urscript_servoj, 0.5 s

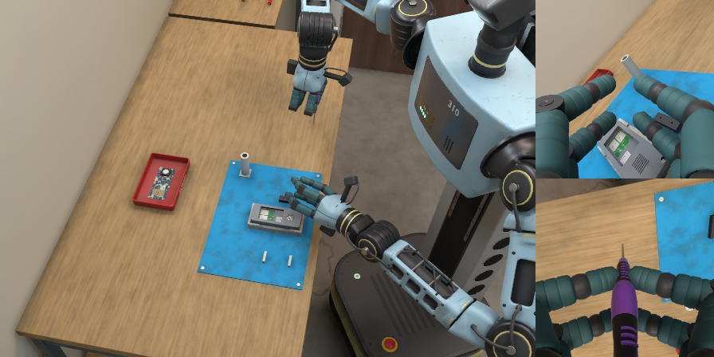R joints 79 74 -66 143 -82 99 -162, 315 -221 152, 4 2 -100, 63 78 4, 3, tips 18 -10 107, 19 9 107, -19 5 109, -19 -5 109. L joints 22 47 -60 127 31 -12 64, 398 -45 96, 44 -89 -15, -76 -27 -59, 14, tips 19 15 131, 19 -15 131, -19 -15 131, -19 15 131. Torso joints 653. Base. Camera 707 681 1135, -19 -59 -79, -95 31 0
servoj([1.3810, 1.2894, -1.1452, 2.4873, -1.4378, 1.7284, -2.8345]) # right
rq_move(248) # right
set_thumb([0.018, -0.010, 0.107]) # right
set_index([0.019, 0.009, 0.107]) # right
set_middle([-0.019, 0.005, 0.109]) # right
set_ring([-0.019, -0.005, 0.109]) # right
servoj([0.3848, 0.8282, -1.0524, 2.2184, 0.5357, -0.2081, 1.1181]) # left
rq_move(223) # left
set_thumb([0.019, 0.015, 0.131]) # left
set_index([0.019, -0.015, 0.131]) # left
set_middle([-0.019, -0.015, 0.131]) # left
set_ring([-0.019, 0.015, 0.131]) # left
set_torso([0.653])
set_base([0.000, 0.000, 0.0000])

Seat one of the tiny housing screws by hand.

servoj([1.3784, 1.2876, -1.1484, 2.4898, -1.4494, 1.7263, -2.8410]) # right
rq_move(255) # right
set_thumb([0.018, 0.000, 0.099]) # right
set_index([0.026, -0.006, 0.093]) # right
set_middle([-0.019, -0.013, 0.092]) # right
set_ring([-0.019, 0.013, 0.092]) # right
servoj([-0.4148, 0.3285, -0.6159, 2.2138, 0.1716, -0.0941, 1.1860]) # left
set_index([0.019, -0.016, 0.131]) # left
set_base([0.000, 0.000, 0.0001])
